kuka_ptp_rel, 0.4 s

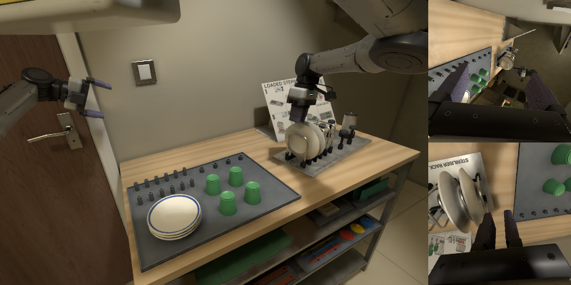R joints 27 55 -45 90 69 -82 -27, 438 -397 210, -13 13 -98, -75 63 19, 18. L joints -33 0 25 136 69 -72 21, 276 248 310, 65 -61 -45, 24 -39 89, 94. Torso joints 621. Base. Camera -296 -303 474, 86 25 -45, 25 -97 -6

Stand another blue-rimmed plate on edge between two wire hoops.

R: PTP_REL {A1 -9.46, A2 2.20, A3 -3.35, A4 18.20, A5 -16.19, A6 5.63, A7 16.27}
